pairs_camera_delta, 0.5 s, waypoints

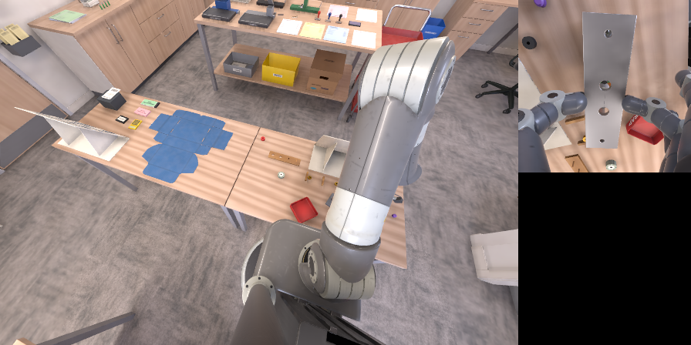R 454 124 808, -1 48 88, -63 68 -38, 40, tips 0 -33 159, 30 95 176, 0 31 161, -30 95 177. Base. Camera 1722, 0 -48 -88

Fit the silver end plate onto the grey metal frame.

position x=+0 y=+5 z=+11 rotation rx=+0.1 ry=-0.3 rz=+0.2 grip=-15 thumb thumb_x=+0 thumb_y=+20 thumb_z=-10 index index_x=+0 index_y=+0 index_z=+0 middle middle_x=+0 middle_y=-29 middle_z=-16 ring ring_x=+0 ring_y=+0 ring_z=+0 | base forward=+0 left=+0 turn_left=+0.0
